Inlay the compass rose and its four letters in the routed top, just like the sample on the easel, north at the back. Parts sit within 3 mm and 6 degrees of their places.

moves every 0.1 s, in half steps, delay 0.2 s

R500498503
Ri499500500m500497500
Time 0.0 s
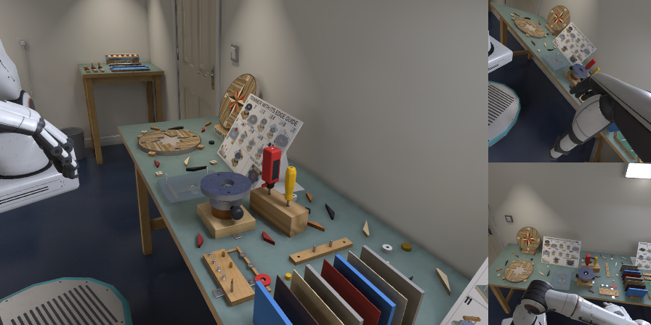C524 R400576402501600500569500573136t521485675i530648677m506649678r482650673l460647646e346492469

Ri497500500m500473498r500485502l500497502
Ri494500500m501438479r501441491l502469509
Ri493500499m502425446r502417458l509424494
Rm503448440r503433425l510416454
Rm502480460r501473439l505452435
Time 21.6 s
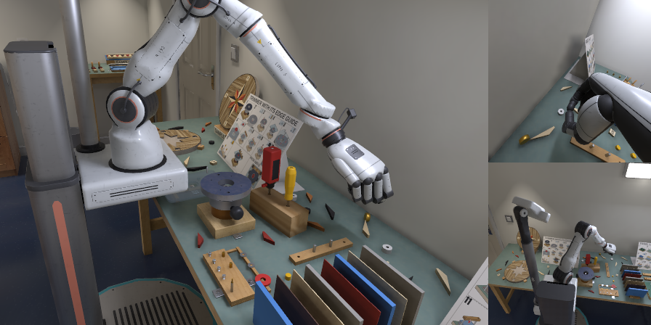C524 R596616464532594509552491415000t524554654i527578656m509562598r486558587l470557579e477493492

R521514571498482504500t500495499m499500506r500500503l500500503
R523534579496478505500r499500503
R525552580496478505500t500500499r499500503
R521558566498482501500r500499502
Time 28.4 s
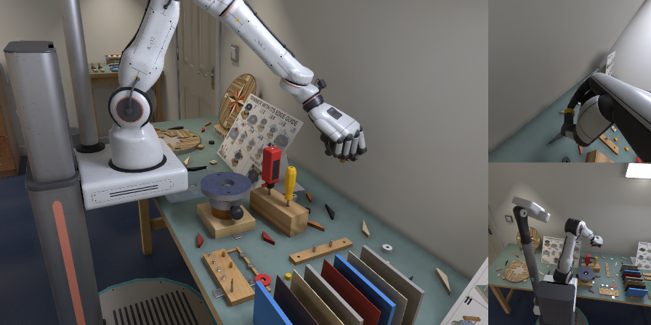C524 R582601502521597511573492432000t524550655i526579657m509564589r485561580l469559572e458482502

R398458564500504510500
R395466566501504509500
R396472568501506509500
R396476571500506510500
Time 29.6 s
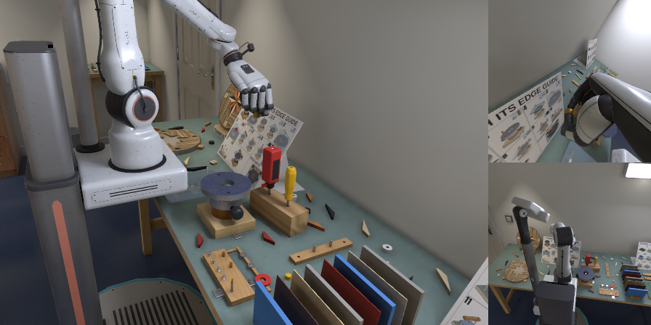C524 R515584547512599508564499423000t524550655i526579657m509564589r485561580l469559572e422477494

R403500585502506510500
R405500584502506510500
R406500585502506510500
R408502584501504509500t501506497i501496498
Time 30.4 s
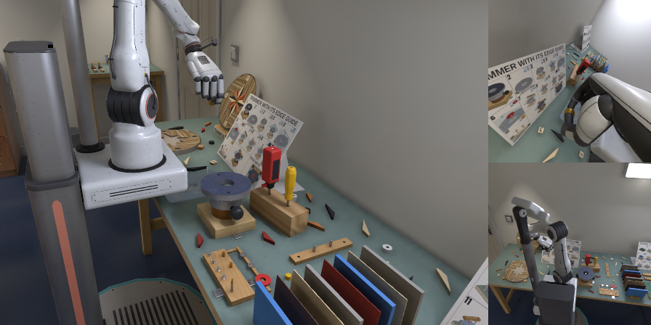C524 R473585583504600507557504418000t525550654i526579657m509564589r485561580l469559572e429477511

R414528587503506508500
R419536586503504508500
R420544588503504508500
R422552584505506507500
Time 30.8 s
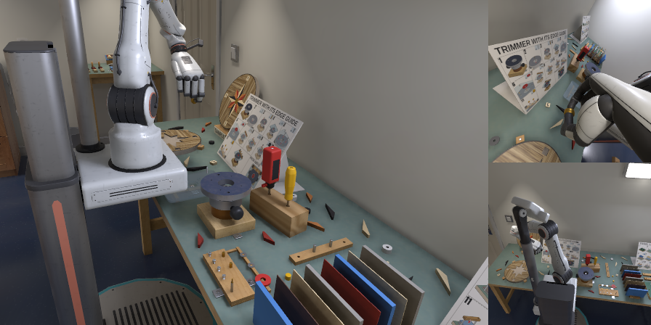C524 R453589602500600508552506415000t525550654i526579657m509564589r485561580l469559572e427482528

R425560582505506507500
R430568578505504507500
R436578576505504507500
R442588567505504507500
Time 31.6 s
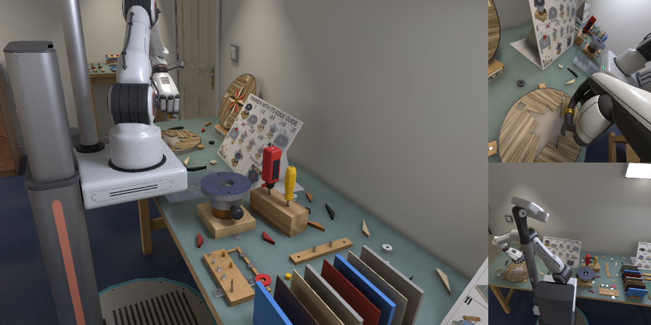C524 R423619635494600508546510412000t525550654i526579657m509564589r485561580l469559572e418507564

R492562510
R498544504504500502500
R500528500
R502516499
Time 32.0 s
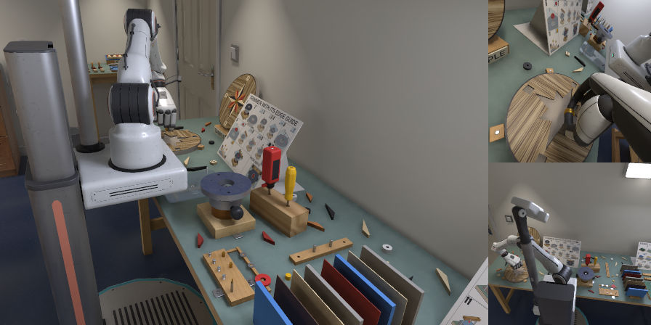C524 R419635641494599509545511411000t525550654i526579657m509564589r485561580l469559572e416517572

hold
hold
hold
hold
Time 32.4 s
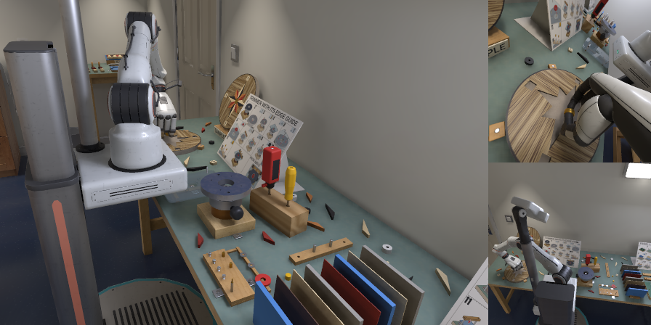C524 R419640641493599510545513411000t525550654i526579657m509564589r485561580l469559572e416519573

hold
R502498496
hold
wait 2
R500500497
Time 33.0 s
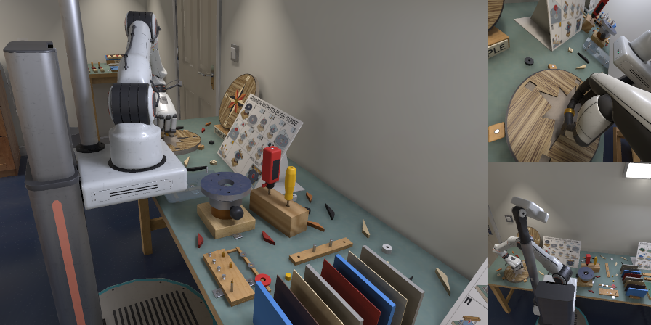C524 R419639641493599511545513412000t525550654i526579657m509564589r485561580l469559572e416519573

R499506496498500501500
R499510496497498500500
R500510497
R500508497500500500500
R500508497
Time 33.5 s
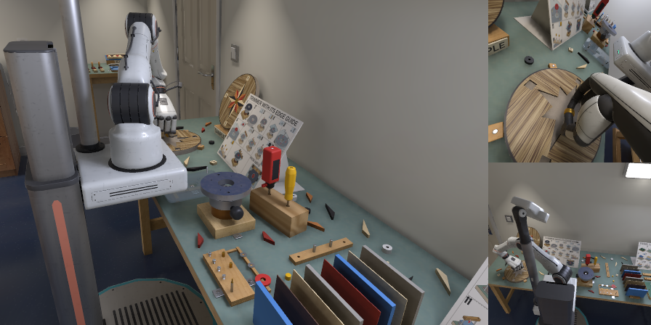C524 R419641640493599509546511412000t525550654i526579657m509564589r485561580l469559572e416520574

R500508497
R500506497
R500504497
R500502497
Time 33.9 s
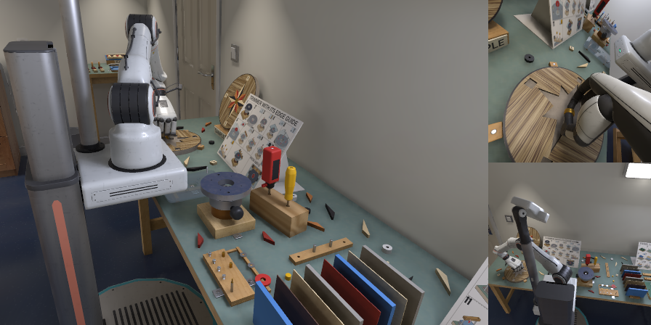C524 R419643640493599509545511412000t525550654i526579657m509564589r485561580l469559572e416521574

R502502499
hold
hold
R499498498
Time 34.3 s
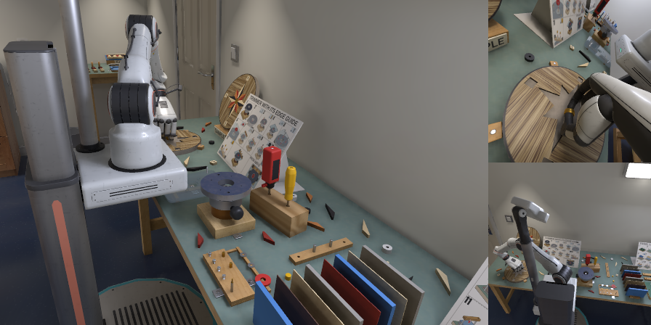C524 R419644640493599509545512412000t525550654i526579657m509564589r485561580l469559572e416522575

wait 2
R502498496497500500500t500503499i500498499
R504498495495500496500t501500500i500499500
R503498493494500495500t500499500i500501500
R503498493491500494500t500498500i500502500
R503496493491500494500t500498499i500502499
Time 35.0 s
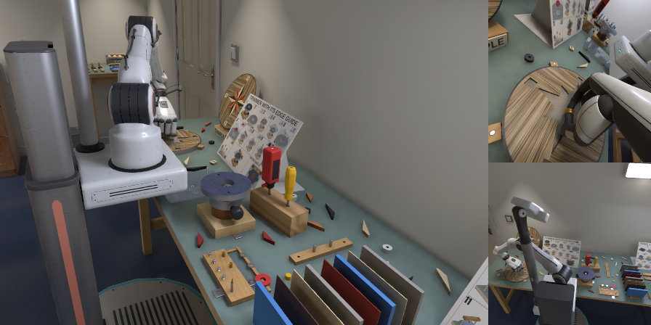C524 R419644640494600507545509411001t525550655i526580657m509564589r485561580l469559572e416523575

R504496495491500494500t500497500i500503500
R504498492491500494500t500492500i499510500m500498506r500497504l501498503
R504500492491500494500t499488501i498513500m500497510r501496505l501496505
R504498492493500493500t499491500m500498511r500498509l500499506
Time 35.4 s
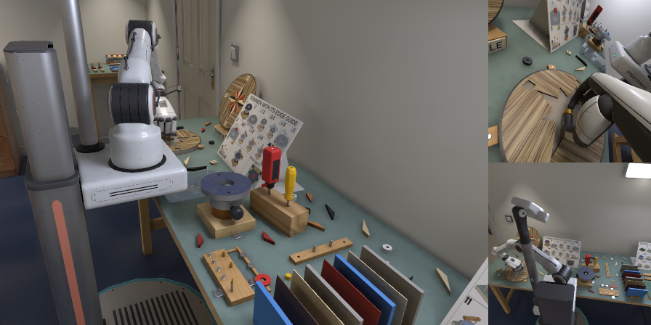C524 R420644639498600501546502411005t525547654i526582657m509564589r485561580l469559572e415527577

R504498492494500495500t499496500m500500509r500499507l501499504
R504498492495500496500t500501500m500501506r500500506
R506498491495500496500l501500502
R504498492m500500502r500500503l500500502
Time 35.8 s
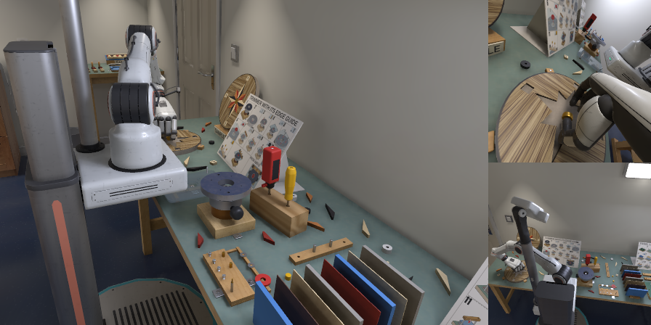C524 R421644637502600495546495411021t524536655i524595657m509561601r486558589l469556579e414530579

R503498493t500501500r500500503l500500502
Rl500500502
Rl501500503
hold
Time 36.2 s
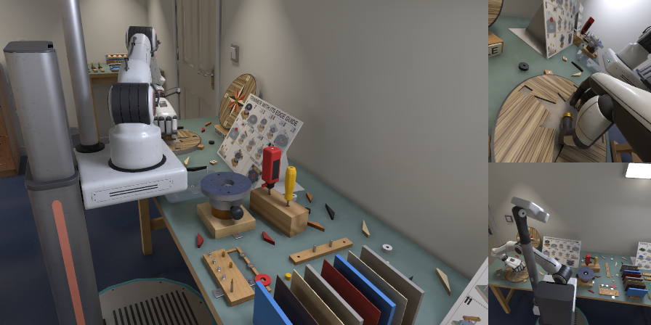C524 R422644636504600493545492411020t524537655i524595657m509562605r486557593l469556582e414531579

hold
hold
hold
hold
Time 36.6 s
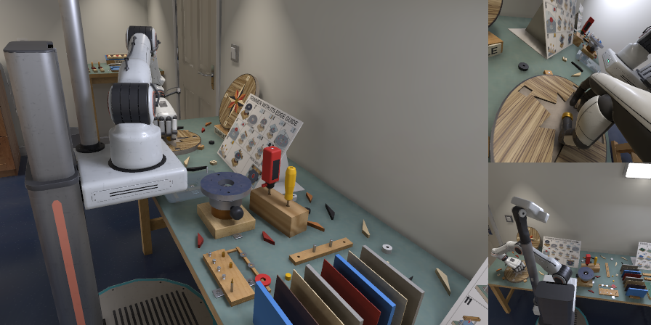C524 R422644636504600493546492411020t524538655i524595657m509562605r486557594l470556584e414531579

hold
R502492499
R500488497
R503488493
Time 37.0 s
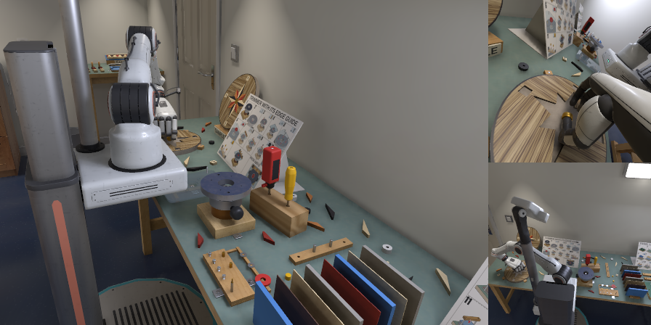C524 R422644636504600493546492411019t524538655i524595657m509562605r486557594l470556584e414531579

R505490489
R506490488
R506490488
R507492485
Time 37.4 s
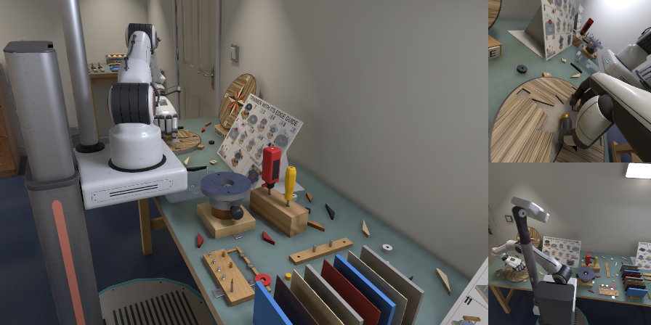C524 R423641634504600493546492411019t524538655i524595657m509562605r486557594l470556584e414529578

R507494485
R505496489
hold
hold
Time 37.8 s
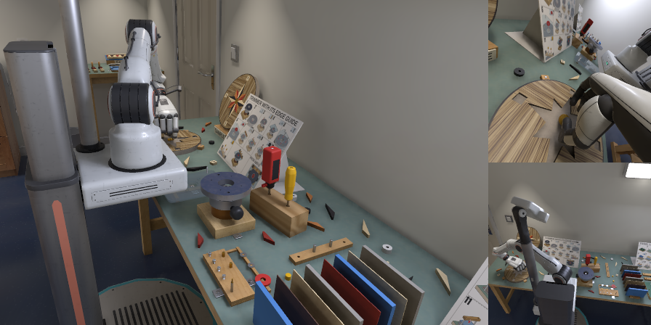C524 R424640632504600493546492411019t524538655i524595657m509562605r486557594l470556584e415525576

hold
R497504502
R493510507498500501500
R492512510
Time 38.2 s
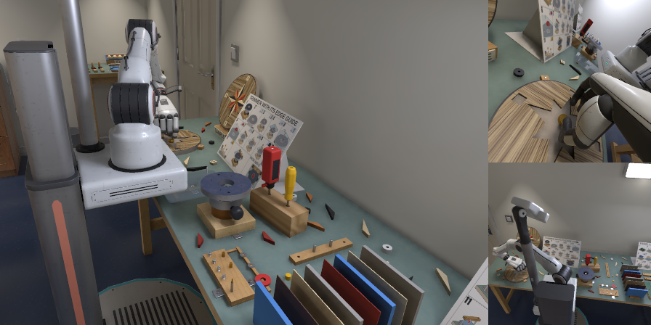C524 R424640632504600493545492411019t524538655i524595657m509562605r486557594l470556584e415525576

R494510509
R495514503
R499516498
R500514497
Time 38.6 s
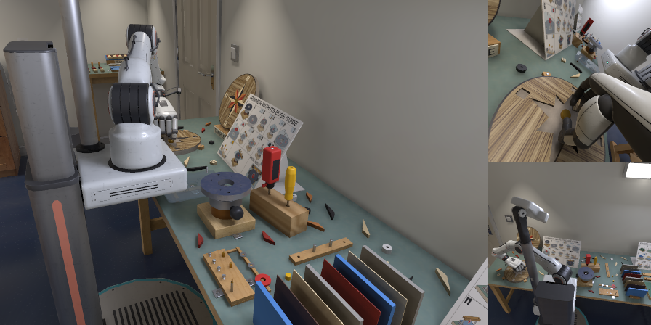C524 R423643634503600491545491411019t524538655i524595657m509562605r486557594l470556584e414529578

R502508499
R500504500
R499502498
hold
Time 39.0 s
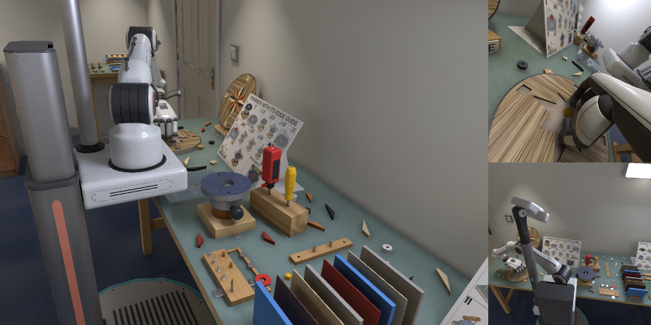C524 R423646634503600492546491411019t524538655i524595657m509562605r486557594l470556584e414531579

R500500497
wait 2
Rt500502500i500497500
Rt500505500i500494500
hold
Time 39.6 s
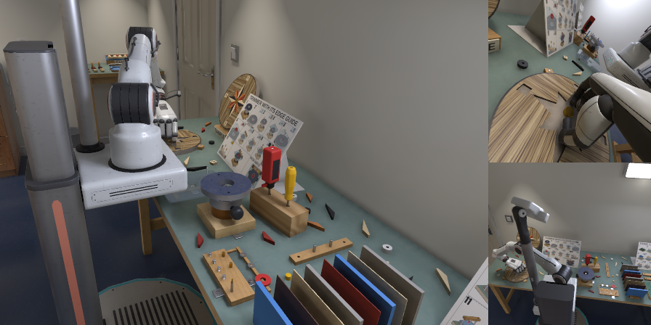C524 R422646634503600492546491411019t524538655i524595657m509562605r486557594l470556584e414531579

Ri501494499
Rt500502500i501494499
Rt500497500i500499499
Rt500500499i500498499m500500498r500500498l500500499
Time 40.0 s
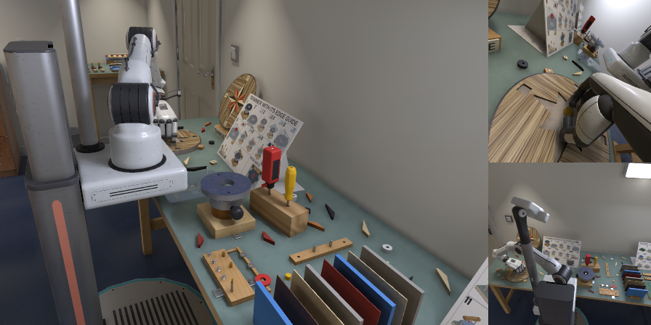C524 R422646634503600492546491411012t524542655i525589657m509562605r486557594l470556584e414531579

Rt500502498i500497498m500499495r500500496l501500496
Rr500500496
Rt501505499i501496499m500500495r500500496l501501496
Rm500500495r500500496l501501496
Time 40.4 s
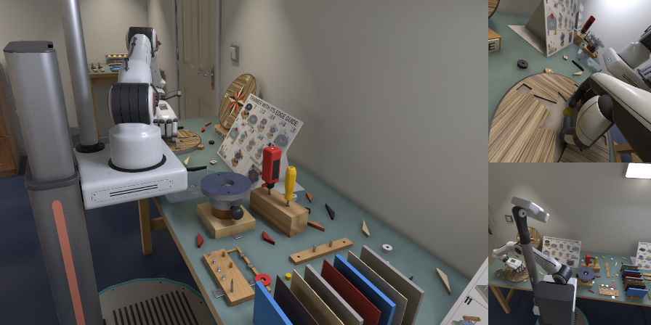C524 R422647634503600492546491411011t524542654i525587656m509561602r486557591l470556582e414531579

Rm500500496r500500496
Ri500496499m500500496r500501496l500501497
Rm500500496r500501496l500501497
R500496500m500501496r499501496l500501497
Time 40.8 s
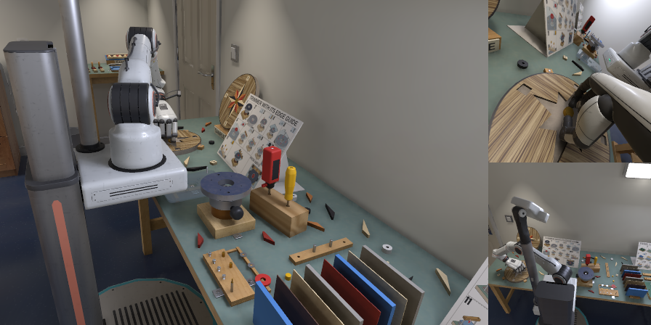C524 R422646634503600492546491411010t525542654i525587657m509561596r486557586l470557577e414531579

R498496501
R495498503m500502498r499502498l500501498
R493498507
R493498507
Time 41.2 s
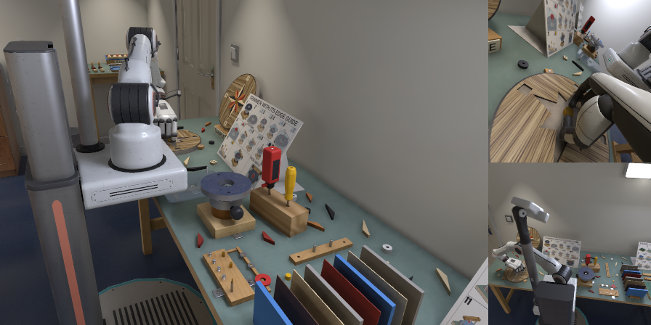C524 R422646635503600492546491411011t525543654i525587657m509562591r486558582l470558574e414532579

R493500507t500504499i501495498r500501499
hold
R498500501
hold
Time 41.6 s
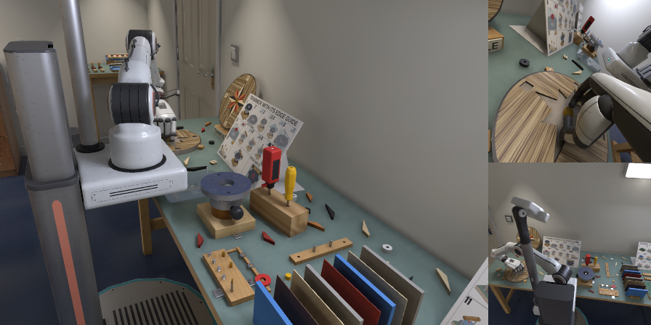C524 R421646637503600492545491411011t525543654i525586656m509563590r486560581l469559573e413534580

hold
hold
R502500499
R502498499
hold
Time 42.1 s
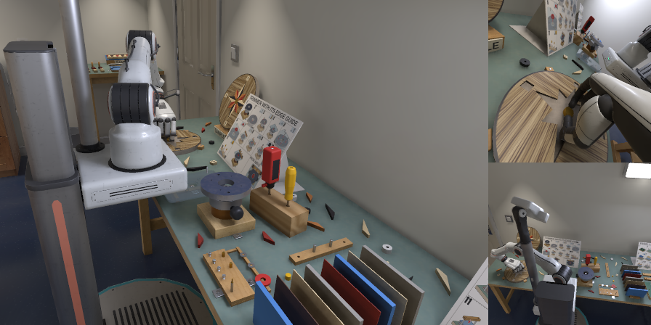C524 R420646637503600492546491411011t524543654i525586656m509563590r486560581l469559573e413534580

R502500499
hold
hold
R500502500
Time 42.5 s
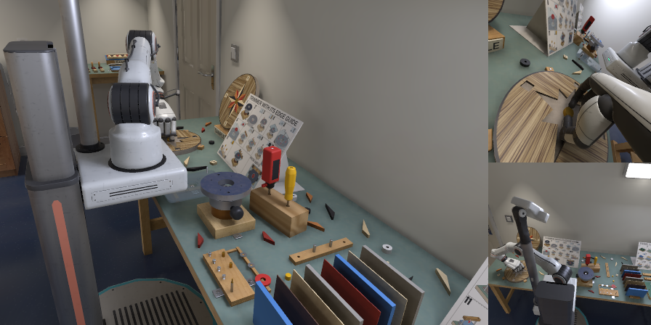C524 R421646637503600492546491411011t524543654i525586656m509563590r486560581l469559573e413534580

hold
hold
hold
Rt500502499i500498499
R500500497t500501500i500499500
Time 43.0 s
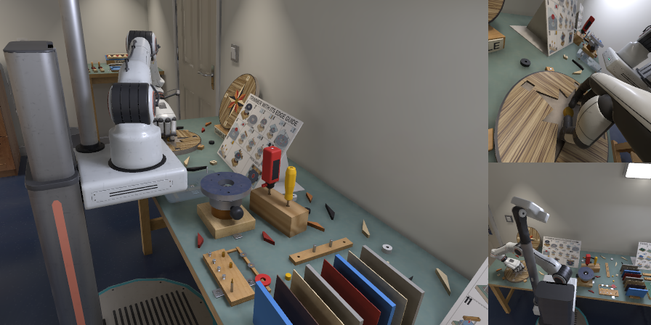C524 R421646637503600492545491411011t524543654i525586656m509563590r486560581l469559573e413535580

Rt500499500i500501500
Rt500498500i500502500
Rt500498500i500503500
R500500497t500497500i500503500
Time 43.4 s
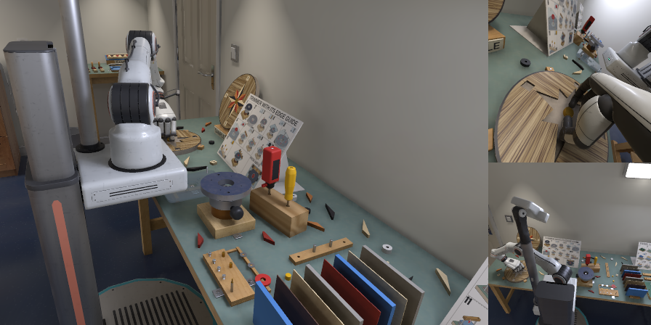C524 R421646637503600492546491411013t524541655i525587656m509563590r486560581l469559573e413535580

Rt500495500i499507500m500499506r500499502l500499502
Rt500497500m500498510r500496505l501497508
Rm500499510r500498509l500499506
Rm500500507r500500506l500499503
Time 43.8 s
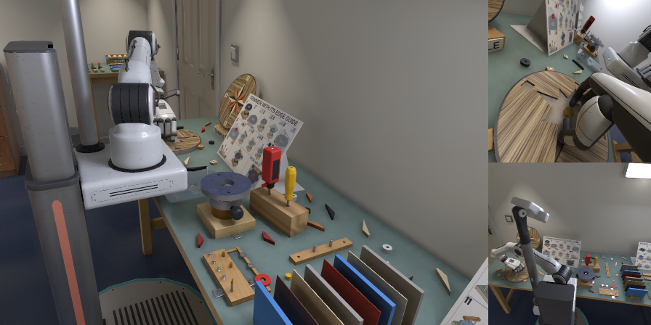C524 R421646637503600492546491411019t524537654i524593656m509562594r486559582l469558574e413535580

R500492497m499500505r500499504l500500502
R500484497r500500503l500500502
R500470497t500501500r500500503l501500502
R502456496r500500503l501500502
